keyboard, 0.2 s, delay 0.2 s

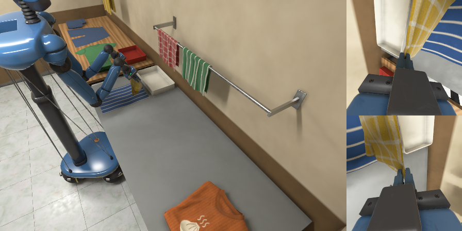R -289 916 1356, 48 83 28, 72 -55 41, 9. L -413 916 1570, 48 83 27, -72 55 -42, 4. Base. Camera 1133, -1 70 72, 100 1 0

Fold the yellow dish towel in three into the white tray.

R> x4 B 0 1 0.0
